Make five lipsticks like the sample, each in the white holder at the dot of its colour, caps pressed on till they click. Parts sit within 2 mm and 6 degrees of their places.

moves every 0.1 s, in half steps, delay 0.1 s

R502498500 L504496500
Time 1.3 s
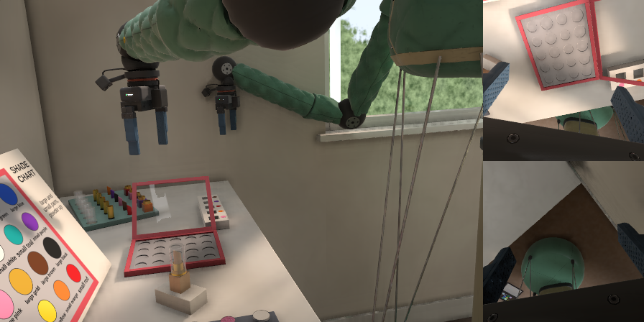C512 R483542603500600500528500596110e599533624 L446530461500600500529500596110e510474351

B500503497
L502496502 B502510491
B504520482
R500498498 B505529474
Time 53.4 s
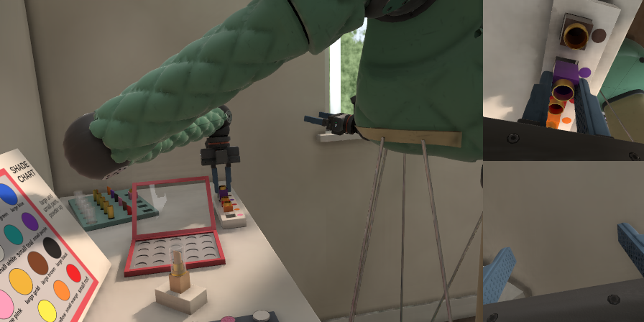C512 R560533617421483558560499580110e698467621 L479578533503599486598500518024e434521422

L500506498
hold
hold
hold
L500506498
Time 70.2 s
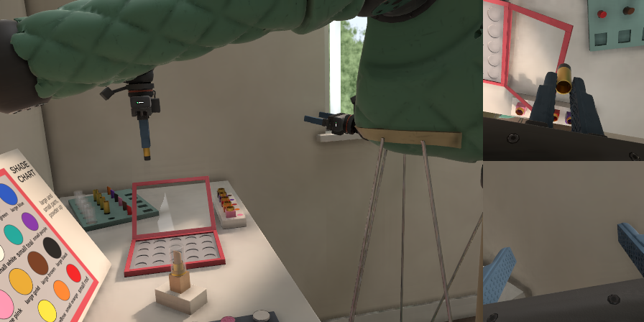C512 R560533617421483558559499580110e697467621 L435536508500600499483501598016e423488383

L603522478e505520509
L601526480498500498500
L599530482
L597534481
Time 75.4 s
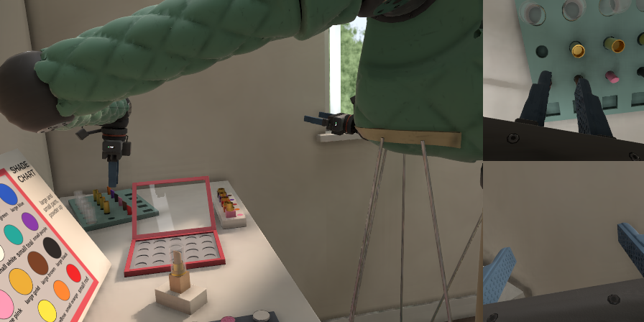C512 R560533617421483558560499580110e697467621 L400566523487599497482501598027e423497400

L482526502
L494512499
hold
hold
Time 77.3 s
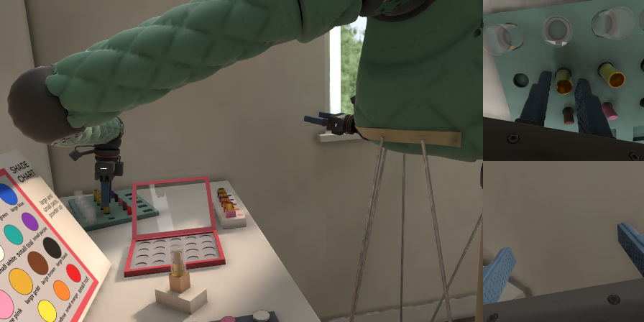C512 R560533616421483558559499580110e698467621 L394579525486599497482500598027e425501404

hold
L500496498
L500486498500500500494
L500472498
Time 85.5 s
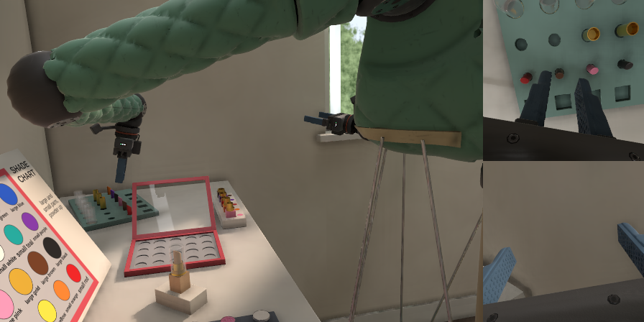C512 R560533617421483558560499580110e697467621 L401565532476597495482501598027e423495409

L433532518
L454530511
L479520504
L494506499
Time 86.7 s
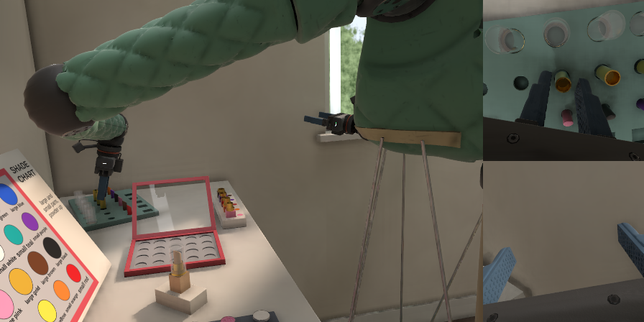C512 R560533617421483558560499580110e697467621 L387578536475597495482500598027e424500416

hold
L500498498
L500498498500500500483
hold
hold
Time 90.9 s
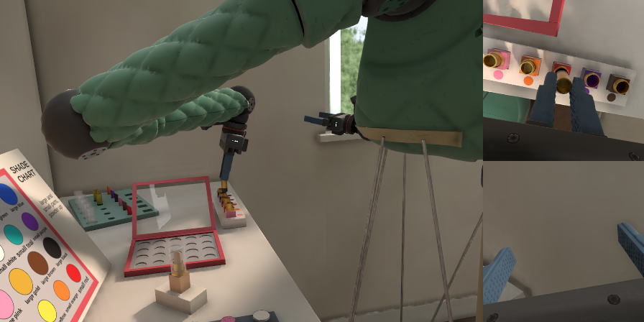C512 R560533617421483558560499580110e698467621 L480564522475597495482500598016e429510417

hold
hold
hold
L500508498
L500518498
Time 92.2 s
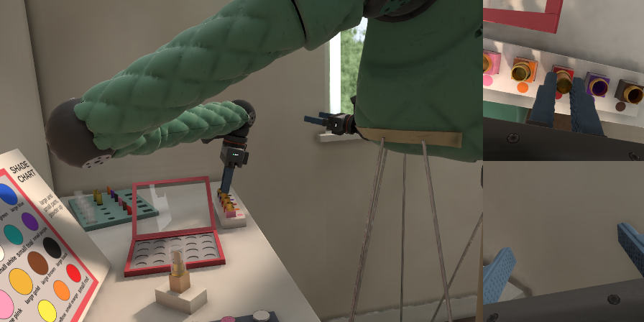C512 R560533617421483558560499580110e698467621 L480574522475597495482501598016e430514416

L500508496
hold
hold
L500500498500500500515
L500500498500500500511
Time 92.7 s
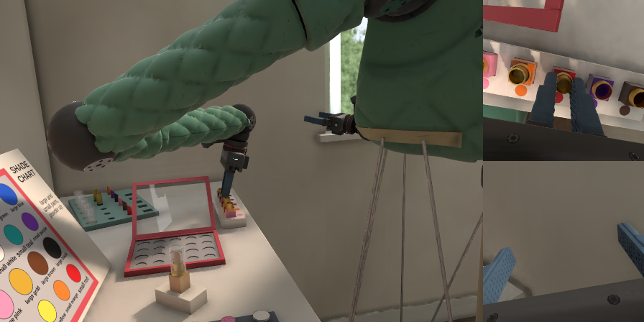C512 R560533616421483558559499580110e698467621 L480576522475597495482500598016e431515416

hold
hold
hold
hold
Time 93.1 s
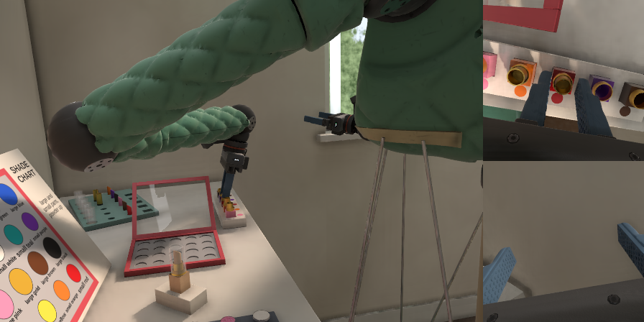C512 R560533617421483558560499580110e698467621 L480577522475597495482501598027e431515416

L500486498
L500464498
L486450514
L461448542e488468533
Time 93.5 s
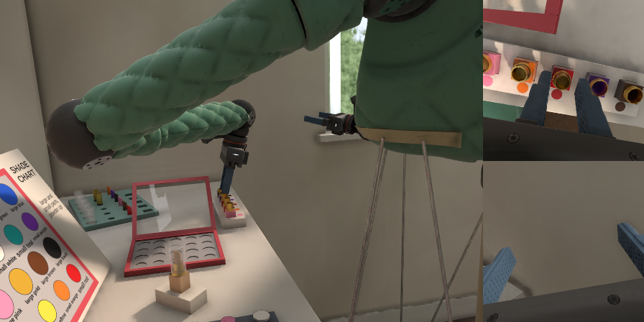C512 R560533617421483558559499580110e698467621 L480572522475597495482500598027e430514416

L440454563e487464543
L431468572e492470547
L423480567e495476542
L415486556e494478530
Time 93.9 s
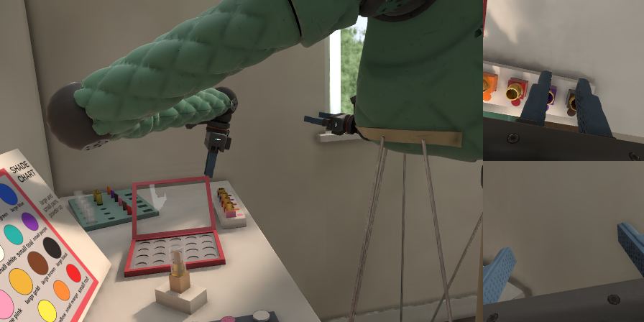C512 R560533617421483558560499580110e698467621 L466564537475597495482501598027e428507424

L404492543e494480517
L402496530e495482509
L395498522e493482505
L393502515e494484501
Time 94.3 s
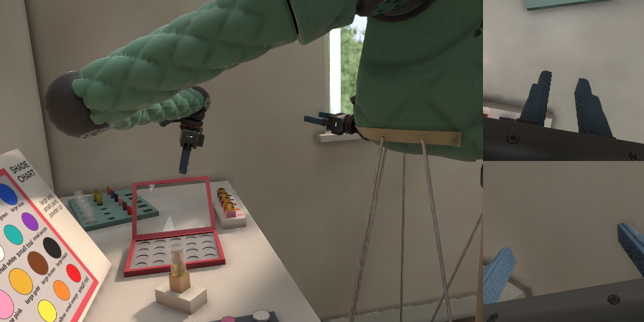C512 R560533616421483558559499580110e698467621 L445563546475597495482501598027e426502427

L394506507e496490500
L393504503e496488498
L393506499e498492502
L398508498e500494504
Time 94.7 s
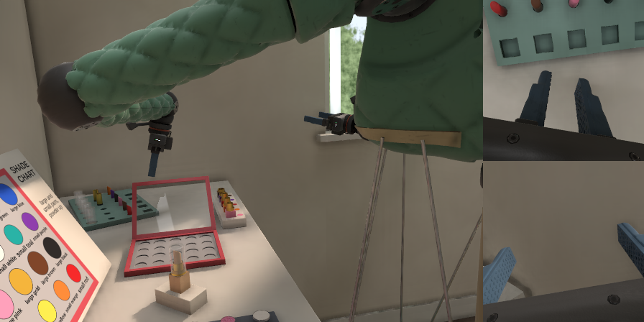C512 R560533617421483558560499580110e697467621 L421565548475597495482501598027e425499426

L396510493e499494508
L394508495e500496514
L396512495e502498520
L400514496e503498525
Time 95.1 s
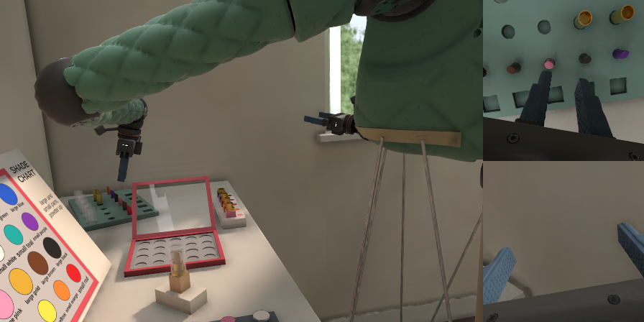C512 R560533617421483558560499580110e698467621 L397567548475597495482501598027e424497425

L418518496e505504527
L446520498e507510527
L472516497e506508521
L490504497e504506517
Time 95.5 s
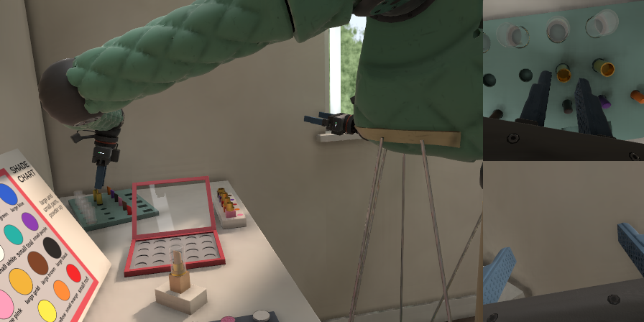C512 R560533617421483558560499580110e697467621 L382572548475597495482501598027e424497428

hold
hold
hold
L500512498
L500526498
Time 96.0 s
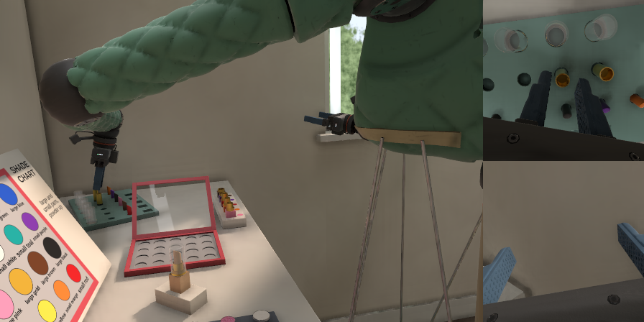C512 R560533616421483558559499580110e697466621 L381573547475597495482500598027e424497428

L500528498
L502518498
L502508496
hold
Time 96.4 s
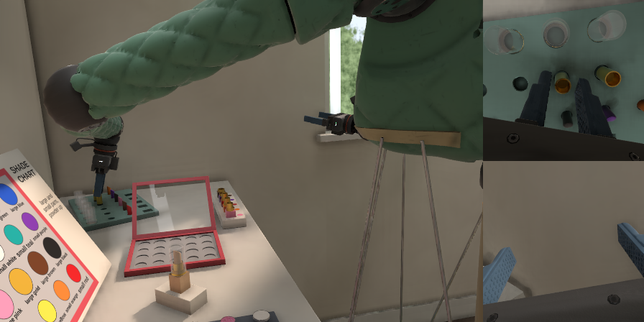C512 R560533617421483558560499580110e697466621 L381578547475597495482501598027e425500429

hold
L500498498500500500483
hold
hold
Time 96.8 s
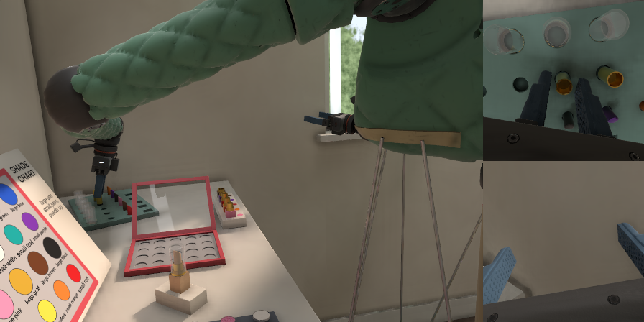C512 R560533616421483558559499580110e697466621 L381579547475597495482501598025e426500429

L502496498
L502494498
L500484498502500500494
L500470498
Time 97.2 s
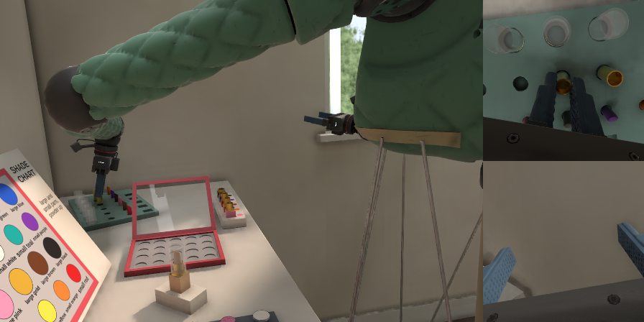C512 R560533617421483558560499580110e697466621 L381578547475597495482501598016e426500429

L500452498500500500500
L500440496e493472509
L500444496
L500456498
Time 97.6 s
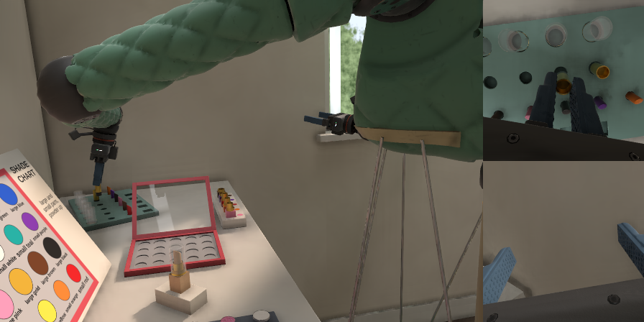C512 R560533617421483558559499580110e697466621 L381568547474597495482500598016e424496428

L502476498
hold
hold
L521496492
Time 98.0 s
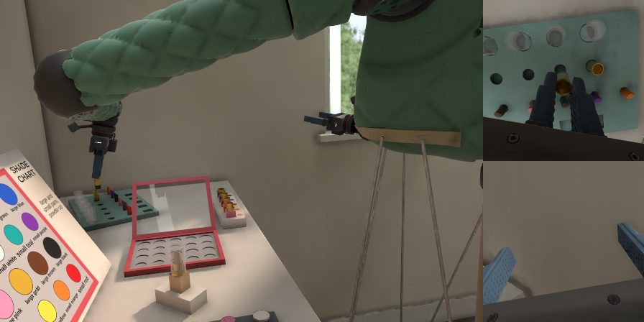C512 R560533617421483558559499580110e698467621 L381564548475597495482500598016e423493427

L548496490
L574494487
L591492483498500500500e501508490
L599492482e501506492
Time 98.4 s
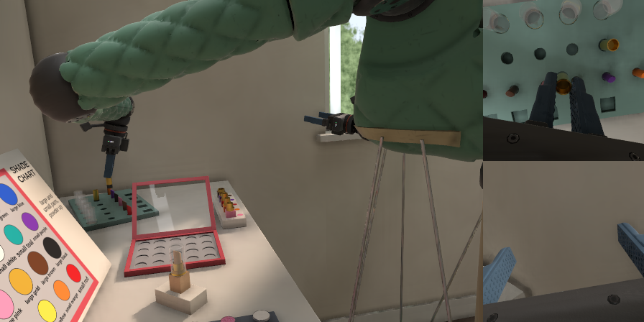C512 R560533616421483558559499580110e697466621 L393563546474596495482500598016e423495424

L603492484e503510494
L603494484e504514498
L603494482e504514500
L603494482498500498500e505516505
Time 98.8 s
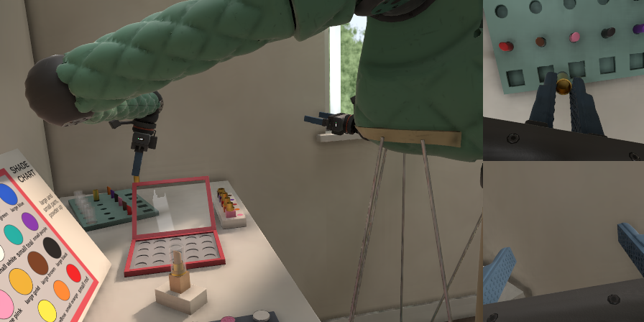C512 R560533617421483558559499580110e698467621 L416562542474596495482501598016e423496420

L601494482e507518511
L601494482e507516511
L601494482e506516515
L601492482e508518519
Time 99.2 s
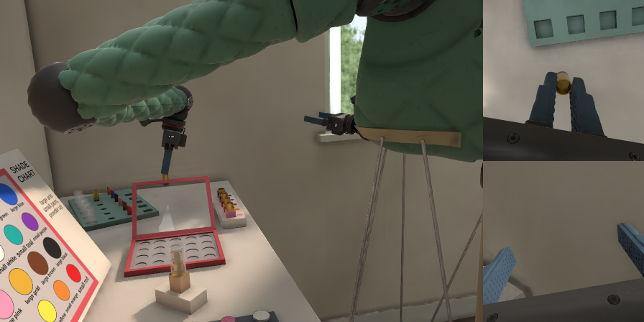C512 R560533617421483558559499580110e698467621 L438561539475597494482501598016e424499419

L601492482e511524524
L603494484e511522527
L605498482498500500500e512524534
L597500483e514526534
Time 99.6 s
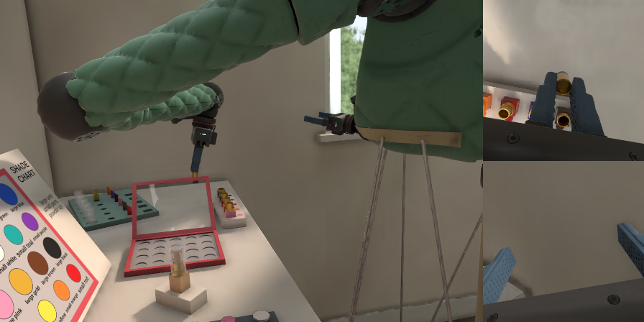C512 R560533617421483558560499580110e698467621 L461560536474596494482502598016e426503422

L590506485e516528532
L562516487e513526522
L531522492e510520513
L510512497
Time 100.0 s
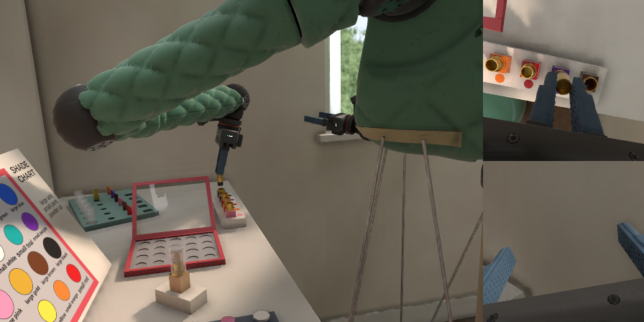C512 R560533617421483558559499580110e698467621 L477563533474596493482502598016e429508427

L504502498500500498500
hold
L500498496
hold
hold
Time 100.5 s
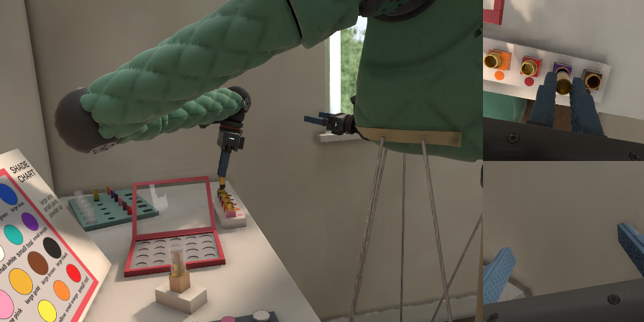C512 R560533617421483558560499580110e698467621 L478565533475597493482503598016e429510427

L500508498
L500518498
L500518498
L500514498
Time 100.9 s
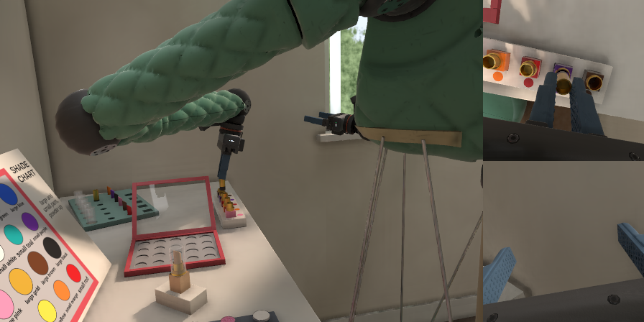C512 R560533617421483558560499580110e698467621 L478567533475597493482503598016e430511427

L500516498
L500520498
L500522496
L500524496
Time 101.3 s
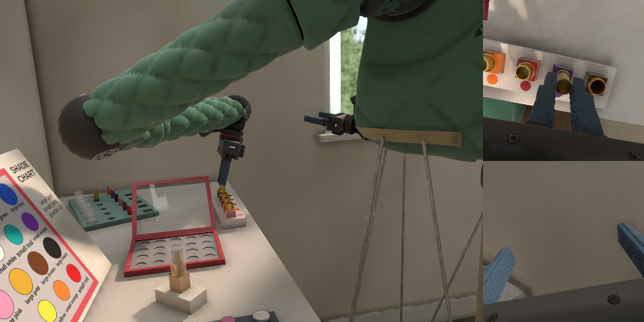C512 R560533617421483558560499580110e698467621 L478571533475597493482503598016e431513427

L500522498e503506506
L500516498
L500508498
hold
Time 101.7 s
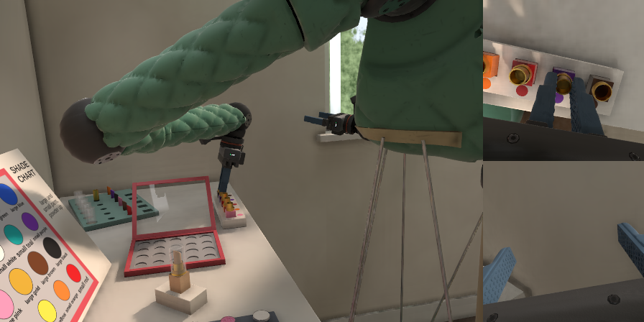C512 R560533617421483558560499580110e698467621 L478576533475597493482503598016e431514427

hold
L500500498500500500515
L500500498500500500511
hold
hold
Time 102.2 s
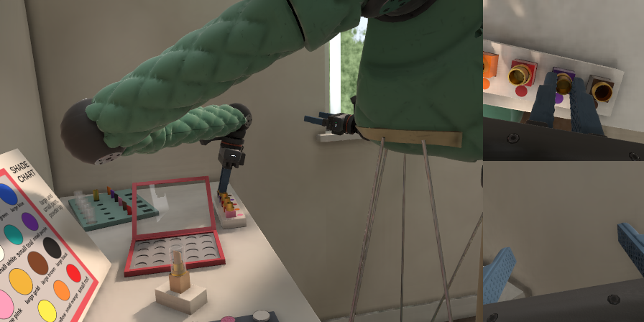C512 R560533617421483558559499580110e698467621 L478576533475597493482503598022e431515427

L500486496
L500464496
L479454504502500498500
L442458513503500494500
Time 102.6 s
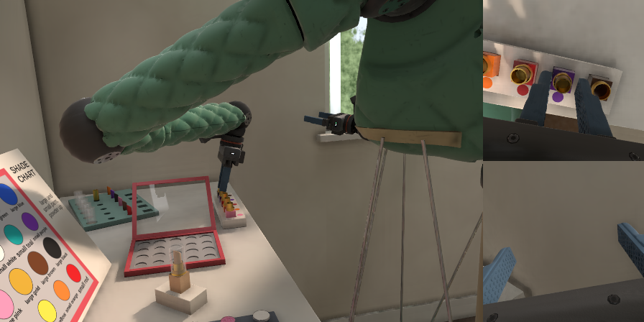C512 R560533617421483558560499580110e698467621 L478574533475597493482503598027e431514427

L413470520501500492500e484466486
L401484522501500492500e485470488
L398494524503500492500e489478489
L399500522503500492500e493484493
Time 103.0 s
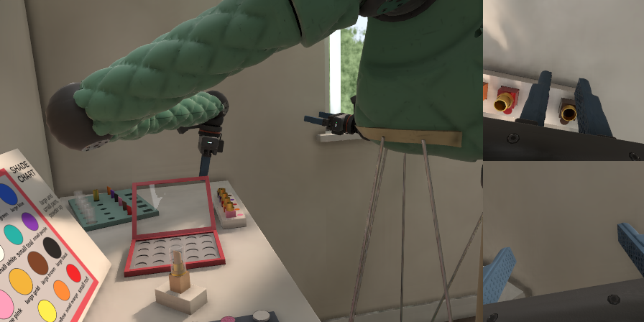C512 R560533616421483558559499580110e698467621 L461567537480598494483503598027e428507423

L401498522503500492500e494486499
L399500522503500492500e497490506
L403500522503500492500e499492512
L398500524503500492500e498490518
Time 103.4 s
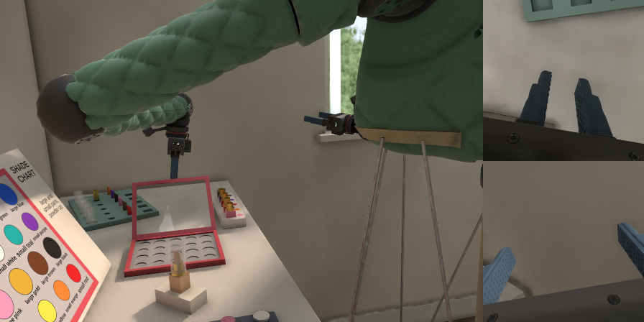C512 R560533617421483558560499580110e698467621 L439568543487599495483502598027e426504421

L399500522503500492500e499494524
L401498522505500493500e501494528
L403500522505500495500e502494536
L401500522503500494500e505494545
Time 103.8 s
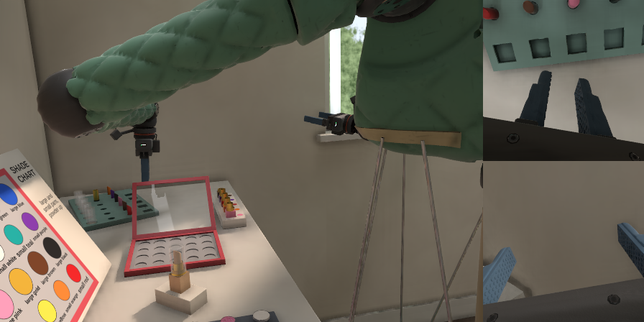C512 R560533617421483558560499580110e697467621 L416569549493600497483501598027e425501424

L398500524503500492500e506494553
L400500524503498492500
L401502522
L405506521502500500500
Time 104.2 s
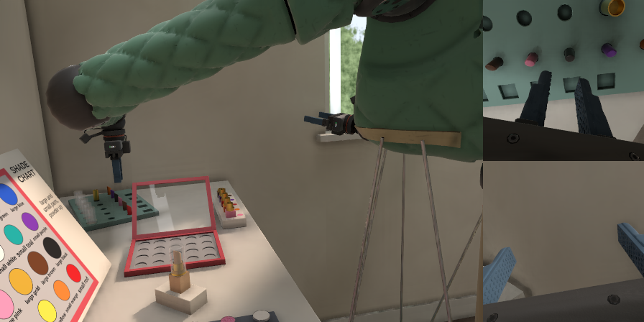C512 R560533617421483558560499580110e697467621 L393570554500600499482501598027e426499433

L421512517
L448516510
L473512503
L492504499
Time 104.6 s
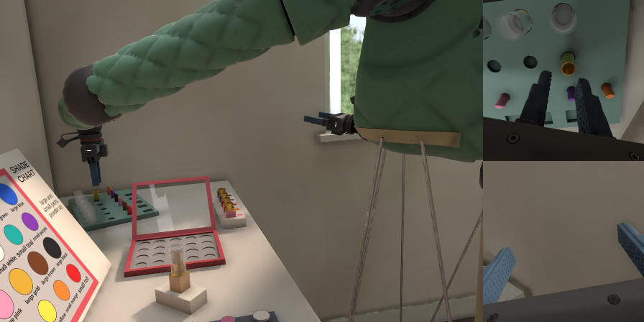C512 R560533617421483558560499580110e697466621 L376573558501600500482500598027e428499444

hold
L500498498500500500500
hold
hold
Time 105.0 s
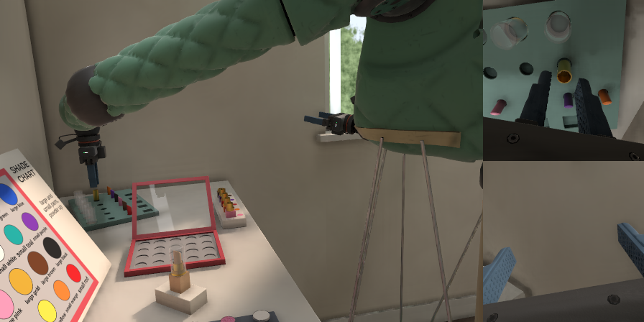C512 R560533616421483558559499580110e697466621 L375573559500600500482500598027e429499445

L500512498
L500524498e511506529
L502526498
L502518498
